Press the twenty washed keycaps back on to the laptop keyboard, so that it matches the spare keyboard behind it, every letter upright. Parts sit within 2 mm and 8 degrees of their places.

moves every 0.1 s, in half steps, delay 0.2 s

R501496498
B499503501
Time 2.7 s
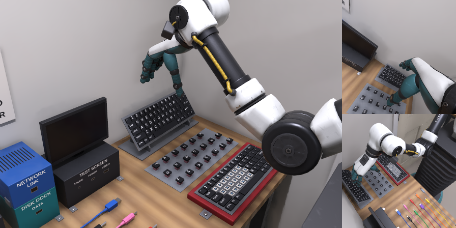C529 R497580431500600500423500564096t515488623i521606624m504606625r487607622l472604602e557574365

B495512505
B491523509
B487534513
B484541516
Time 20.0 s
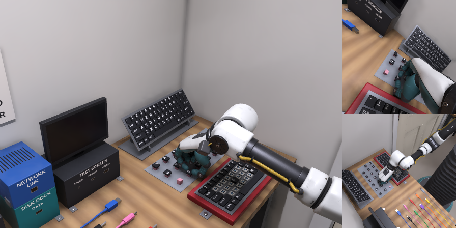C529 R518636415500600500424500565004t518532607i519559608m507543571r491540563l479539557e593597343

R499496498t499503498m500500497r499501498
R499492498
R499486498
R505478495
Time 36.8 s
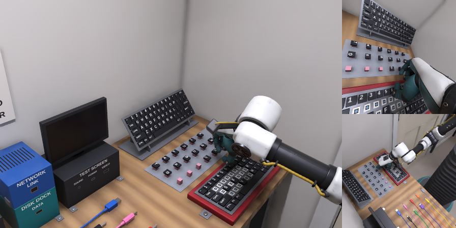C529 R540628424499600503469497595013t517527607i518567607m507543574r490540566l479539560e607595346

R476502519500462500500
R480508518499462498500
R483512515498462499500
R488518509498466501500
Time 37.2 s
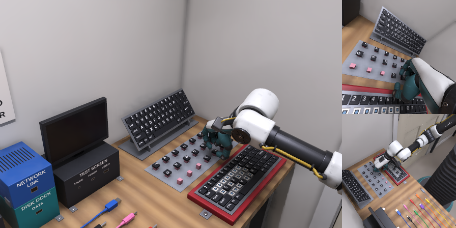C529 R535629428499600501445498583013t517527607i518567607m507543574r490540566l479539560e606591352

R491518506500472500500
R496518501500482500500
R497512497500492500500
R501510496
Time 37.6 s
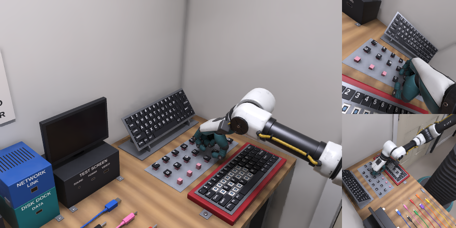C529 R532632431500600500428500569013t517527607i518567607m507543574r490540566l479539560e604589356

hold
R499500498
hold
hold
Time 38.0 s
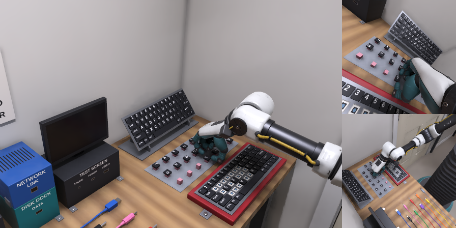C529 R532635431500600500424500565013t517527607i518567607m507543574r490540566l479539560e604589356

hold
R501498498t500505500i500495501
R500500500
Ri500495500
Rt500502500i501494500
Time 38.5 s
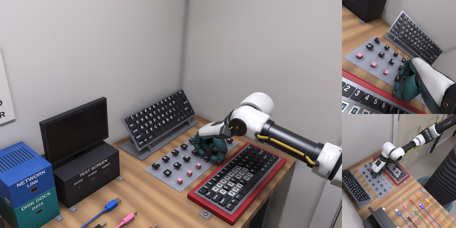C529 R532636431500600500424500565010t517529607i518564608m507543574r490540566l479539560e603589355

R501496498i501494500
Rt500502500i501495500
Rt500500498i500499498
Rt500502497i500498497m500500497r500500498l500501498
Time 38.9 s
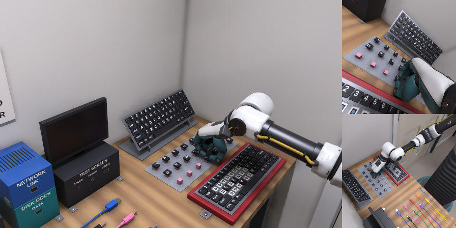C529 R532636431500600500424500565005t517531607i518558609m507543574r490540566l479539560e603589356

R501492496t500502498r500500497l501500497
R500484494t501503499i501496499m500500497l501500497
R499476488t500503499m500500497r500500497l501500498
R500472477i501495498m500500497r500500497l500500498
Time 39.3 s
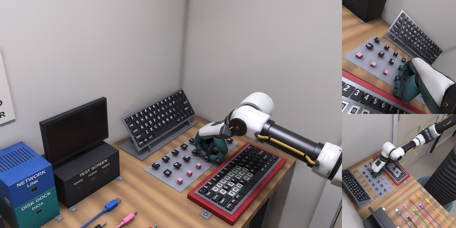C529 R532635431500600500424500565004t518532606i518559608m507543572r490540563l479539557e603589356

R502474460m500500497
R502476444
R501482427m500501498r499501499l500501499
R500488415
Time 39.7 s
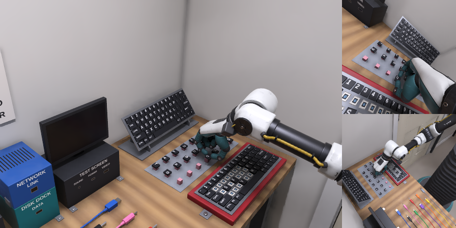C529 R532631426500600500424500565004t518532607i518559609m507544568r491540560l479539555e607589355

R502496408
R503500412
R503504425
R501508442
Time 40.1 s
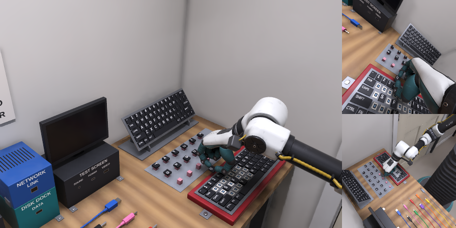C529 R533629409500600500424500565005t518532607i518559609m507545567r490541560l478540554e613593346

R500510463500498500500
R499510480
R499508490
R499506496
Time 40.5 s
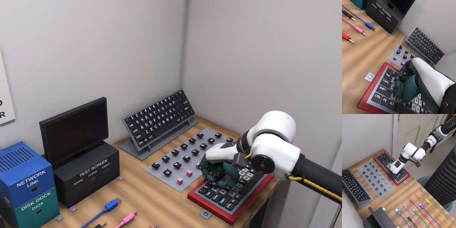C529 R533631399500600500424500565005t518532607i518559609m507545567r490541560l478540554e615597336

R499502498
hold
hold
Rt500501499i500497499
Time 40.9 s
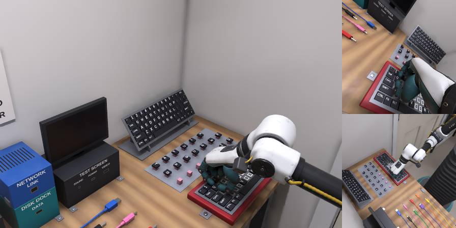C529 R533633398500600500424500564005t518532607i518559609m507545567r490541560l478540554e615598335

R499498498t499500500i500499500
Rt500498500i500502500
Rt500495500i500505499
Rt500494500i499508500m500500502r500500502l500500501
Rt500497500i499506500m500499505l500499502
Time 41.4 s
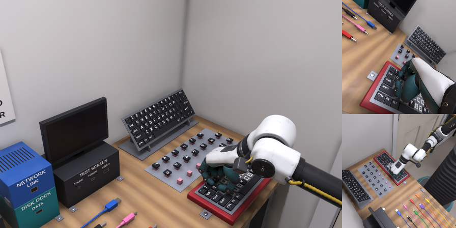C529 R533633398500600500424500564005t518532607i518559609m507545567r490541560l478540554e615598335

Rl501498503
Ri500501499m499499505r500500502l501499503
R498494499i500500499r500500502
R496488499503500503500r500500502l500500502
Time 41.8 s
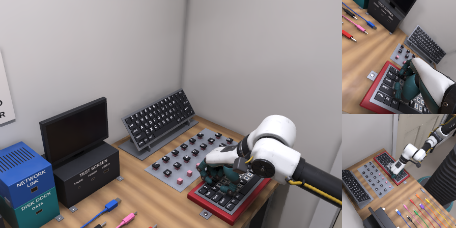C529 R533633398500600500424500564013t518527607i517567608m507544571r490541562l478539556e615598335

R488486503506500509500r500500502
R478492510509500510500r500500502l500500501
R476500513508500508500
R484506509r500499501
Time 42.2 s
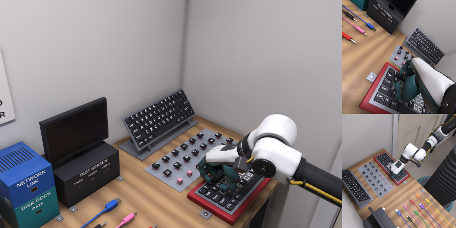C529 R532631398497600502424496564013t518527607i517567608m506543573r490541564l479539559e615597334

R494510502
R499510498
R499506498
R499504498
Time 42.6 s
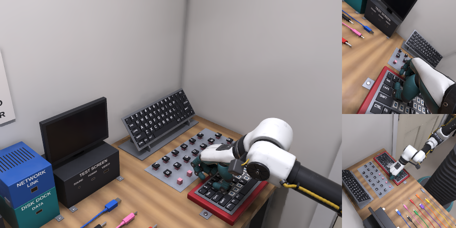C529 R529633400494600506424491564013t518527607i517567608m506543574r490540566l478539559e613599333

hold
hold
R499492498
R500484500
R501476510500500500500
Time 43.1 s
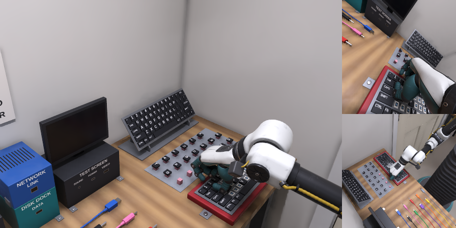C529 R529633400494600506424491564012t517528606i517567608m506543574r490540566l478539559e613599333

R504474524498500499500
R509478543497500497500
R516486560497500497500
R519492578497500497500
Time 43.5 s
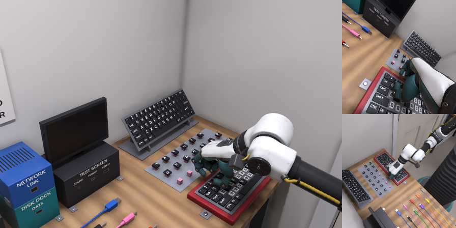C529 R530630403494600505424492564013t518527607i517567608m506543574r490540566l478539559e614597337

R520496590497500497500
R519500594
R521502596499500496500
R522508583499500496500
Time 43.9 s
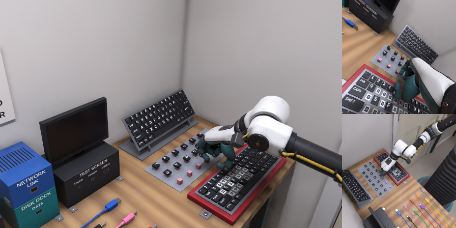C529 R533629417497600502424496564013t518527607i517567608m506543574r490540566l478539559e615590350

R520512567499500496500
R514518546
R508518529499500498500
R503518512
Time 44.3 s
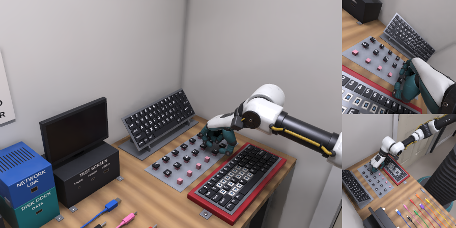C529 R538631435499600501423499564013t518527607i517567608m506543574r490540566l478539559e611585360

R501512502
R499508498
R499504498500502500500
hold
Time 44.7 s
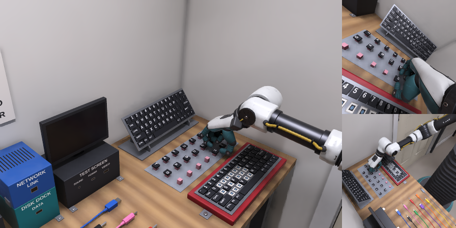C529 R539635439500600500423500564013t518527607i517567608m506543574r490540566l478539559e607585361

R499498498500500500500
hold
hold
Rt500505500i500495500
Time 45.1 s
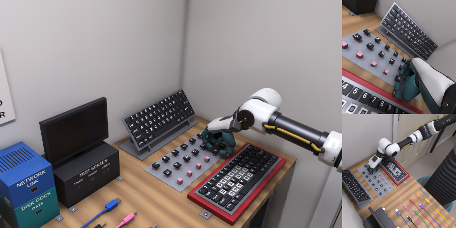C529 R539636439500600500424500565013t518527607i517567608m506543574r490540566l478539559e607585360

R498496499
Ri501495500
Ri501495500m500501501
Rt500501500i501495500
Rt500502500i500495500
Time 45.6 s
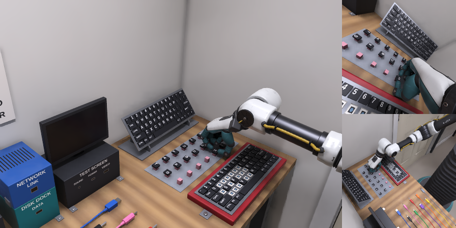C529 R539636439500600500424500565007t518531607i518563608m506543573r490540566l478539559e606585360

Rt500499499i500499499
R499494498t500501498i500498498m500500498r500501499l501501499
R499490498t500502498m500500497r500500497l501500497
R499482498500498500500t500503499i500497499m500500497l501500497
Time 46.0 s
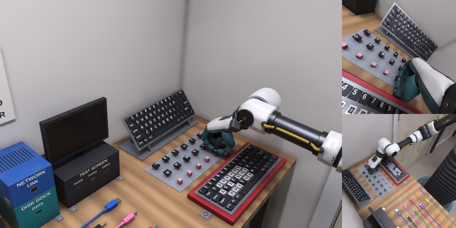C529 R539636439500600500424500565004t517532607i518559609m506544574r490540566l478539559e606585361

R503476495500488500500m500500497r500500497
R504472493500478500500m500500497r500500497l500501498
R507474486500468500500m500500497
R507476481500462500500m500500497r500501498l500501498
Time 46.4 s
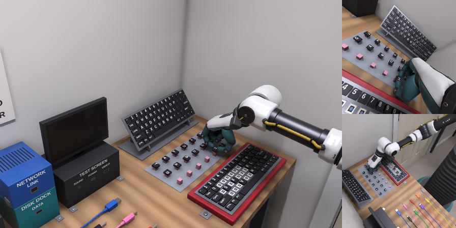C529 R539633439500600500422500562004t517532607i518559608m506544571r490540563l479539556e608584362

R513484478500460500500
R514490474500460500500
R513494472500462500500m500500499r500501499
R513496472500460500500
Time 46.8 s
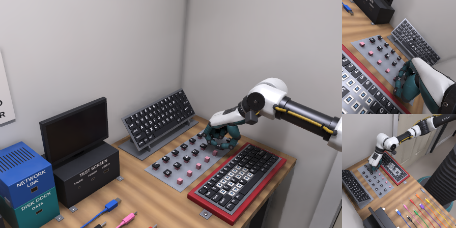C529 R540629436500600500409500541004t517532607i518559608m506544567r490541560l479540554e613579365

R513498472498460501500
R513496472498460501500
R513496472500462500500
R515496469500460500500
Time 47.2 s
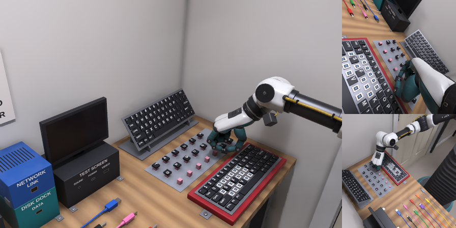C529 R543629431500600500401500514004t517532607i518559608m506544566r490542559l479540554e617576367

R515496469498460501500
R513496472500460500500
R513496470500462500500
R513496470499460498500
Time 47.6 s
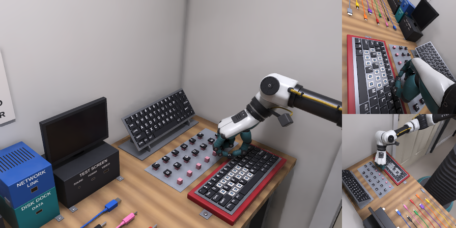C529 R546629425500600500401500486004t517532607i518559608m506544566r490542559l479540554e619573369

R513496470499460498500
R513496470498460501500
R515498469498462501500
R515500471500462500500
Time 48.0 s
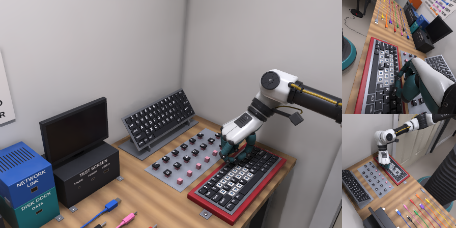C529 R549629420500600501409500459004t517532607i518559608m506544566r490542559l479540554e618572370

R510504475500460500500
R507506481499462498500
R505508488499470498500
R504508493500478500500
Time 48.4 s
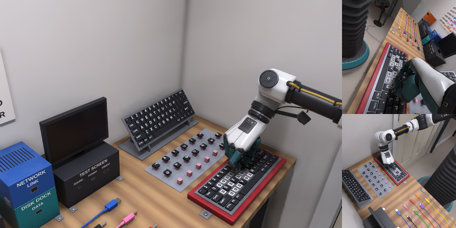C529 R551630414499600500424500435004t517532607i518559608m506544566r490542559l479540554e616573370

R503508495500488500500
R501506498
hold
hold
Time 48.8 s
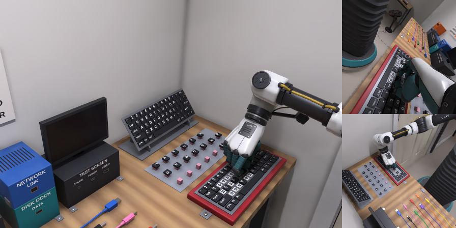C529 R552632413499600500435500424004t517532607i518559608m506544566r490542559l479540554e611576369

hold
R498496499
R498498501
hold
hold
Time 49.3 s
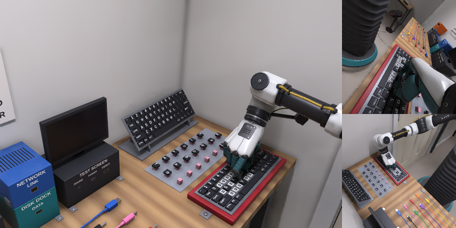C529 R552633413500600500435500424004t517532607i518559608m506544566r490542559l479540554e610576369

hold
Rt500501499i500498499
R499496498t501500500i500499500
Rt500498500i500502500
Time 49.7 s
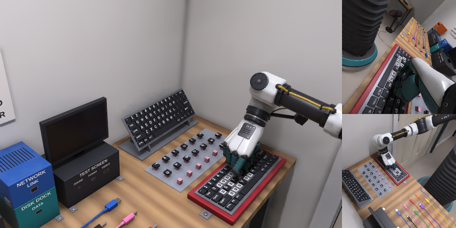C529 R552633413500600500435500424004t517532607i518559608m506544566r490542559l479540554e610576369

Rt500495500i500505500
Rt499494500i499508500m500500502r500500502l500500501
Rt499497500i499505500m500500505r500498503l500500503
Rt500499500m500500506r500498503
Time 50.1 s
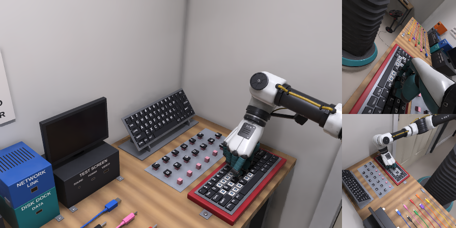C529 R552633413500600500435500424009t518529607i518563608m506544566r490542559l479540554e610576369

Rm500500505r500499503l500500503
R499494496498500501500m500500503
R497488495495500503500m500500502r500500502
R490486486493500506500r500500502l500500501
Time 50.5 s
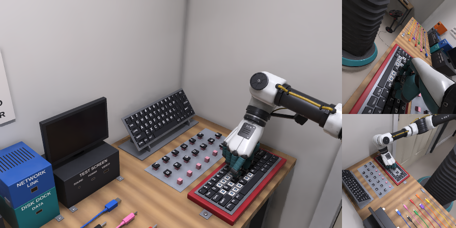C529 R552633413500600500435500424013t517527607i517566608m506544573r490540563l478540557e610576369

R483490476492500508500
R483498474491500506500
R490504484l501499501
R497508495
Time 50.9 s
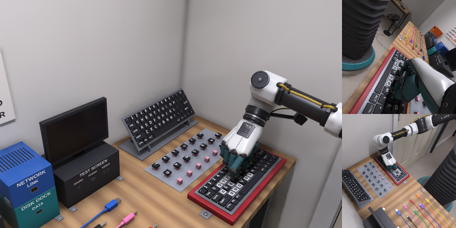C529 R549631410495600495436493424013t517527607i517567608m506544574r490540565l478540559e610576369

R499508498
R501504498
hold
hold
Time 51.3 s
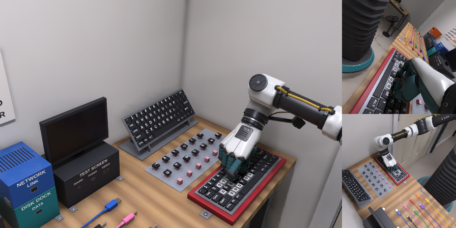C529 R548633409495600493436492424013t518527606i517567608m506544574r490540566l479539559e609577369

hold
R501492498t500500501
R501482498500502500500
R501474502500512500500
R500474506500522500500
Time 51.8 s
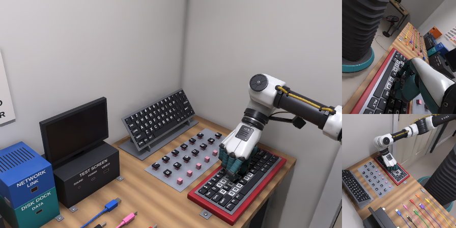C529 R549633409495600493436492424013t517527607i517567608m506544574r490540566l479539559e609577369

R499480513500530500500
R497488521502536499500
R495494528502538499500
R497496534502538499500
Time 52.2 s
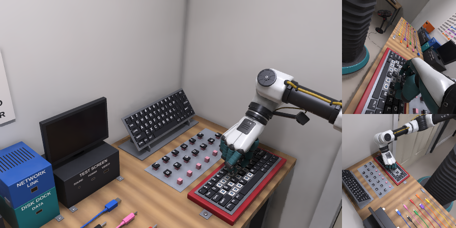C529 R548629411494600494424492435013t517527607i517567608m506544574r490540566l479539559e615574370

R497496536501540498500
R497496536501540498500
R497496534501538498500
R497496534502538499500
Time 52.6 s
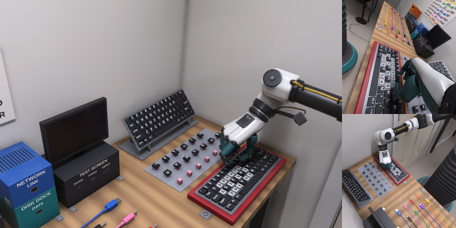C529 R548628419495600497409494459013t517527607i517567608m506544574r490540566l479539559e619571370

R495496535501538498500
R495496535501538498500
R495496535501538498500
R497496534501538498500
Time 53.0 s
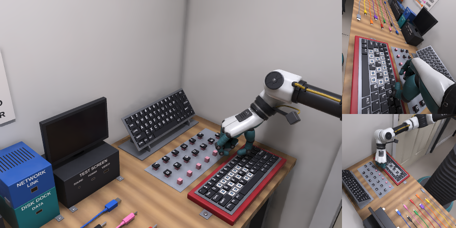C529 R547628426495600498401495484013t517527607i517567608m506544574r490540566l479539559e620571370

R497496534501538498500
R497494536501538498500
R495494536501538498500
R495496536501538498500
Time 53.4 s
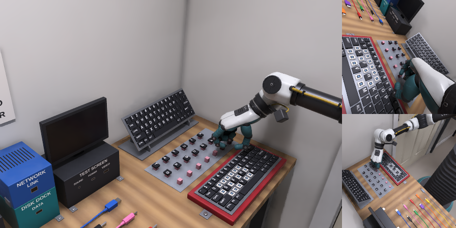C529 R547628434497600499401497511013t517527607i517567608m506544574r490540566l479539559e619572370

R497502534501538498500
R497504534501538498500
R498508530499538498500
R498512523499538498500
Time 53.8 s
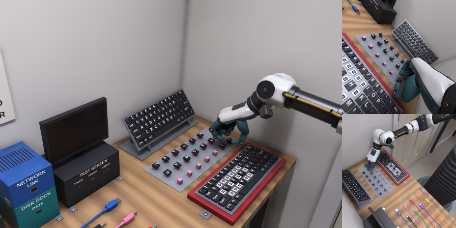C529 R546629442499600500407499537013t517527607i517567608m506544574r490540566l479539559e616574369

R498518515501536498500
R498520509501530498500
R499520502502518499500
R499516498500508500500
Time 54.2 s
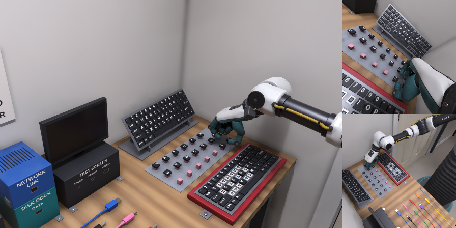C529 R546632447500600500420500560013t517527607i517567608m506544574r490540566l479539559e611578367

R499510498
R499502498
R499498498502500499500
hold
